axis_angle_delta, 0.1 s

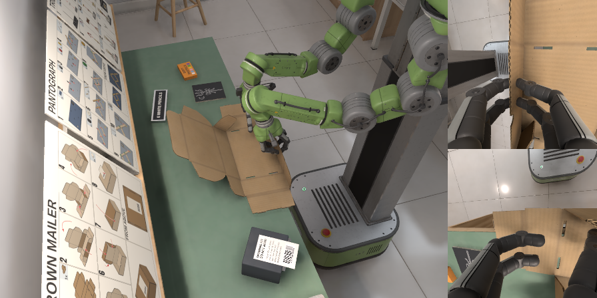R 439 -177 837, -1 -21 -98, 6 98 -21, 67, tips 18 21 114, 18 104 128, -18 104 128, -18 17 119. L 414 46 841, -29 3 -96, 96 -5 -29, 0, tips 18 -5 140, 18 -17 143, -18 -17 143, -18 -4 141. Base. Camera 823 894 1919, -17 -63 -76, -96 27 -1

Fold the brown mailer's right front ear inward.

right position: -0.9 1.4 0.2; rotation: 0.94 0.03 0.34 0.4; index: 0.0 0.3 -0.3; middle: 0.0 0.0 0.0; ring: 0.0 0.0 0.0
left position: 0.0 0.0 -0.1; rotation: -0.56 0.65 -0.52 0.3; thumb: 0.0 -1.3 -0.8; index: 0.0 3.0 -1.6; middle: 0.0 2.9 -1.6; ring: 0.0 -2.9 -2.5
base: 0.0 0.0 0.0
